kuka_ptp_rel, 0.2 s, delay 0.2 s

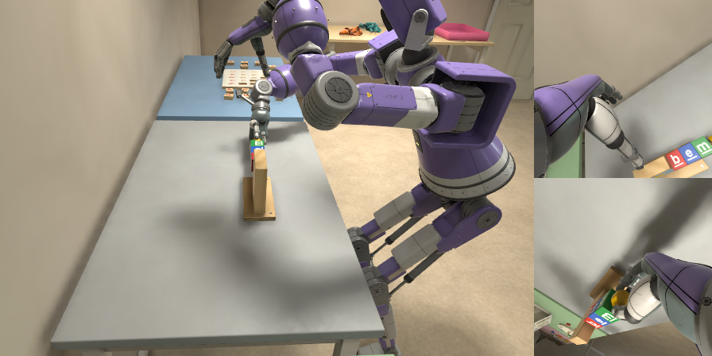R joints 89 60 -73 94 126 -55 100, 511 -122 111, 1 100 1, 7 1 -100, 23, tips 16 28 124, 24 66 125, 6 67 125, -10 42 57. L joints 123 15 -51 93 54 -115 58, 556 23 381, 0 0 -100, -100 0 0, 96, tips 15 12 123, 21 -106 124, 4 -106 125, -13 -107 122. Torso joints 360. Base. Camera 566 954 655, -7 -84 -53, -100 6 4

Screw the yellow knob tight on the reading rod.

R: PTP_REL {A1 2.91, A2 -7.62, A3 -3.84, A4 -14.30, A5 7.81, A6 -15.11, A7 11.41}
R: GRIP(8.5)
R: SET_index({index_x -0.3, index_y 1.9, index_z 0.0})
